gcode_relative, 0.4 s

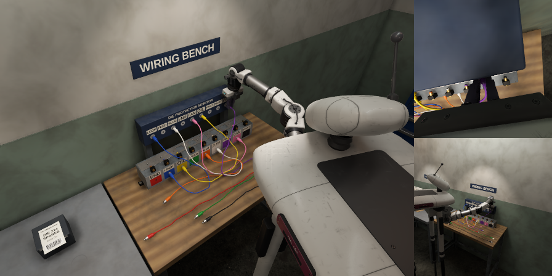R 920 12 1075, 14 6 -99, 37 -93 -1, 13. Base. Camera -212 439 1872, 73 -19 -65, -26 -97 -1

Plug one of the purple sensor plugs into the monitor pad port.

G91 G1 X3.0 Y0.2 Z0.6 A0.0 B0.0 C0.0 S0.4
M100 (base) -0.4 -0.1 0.0
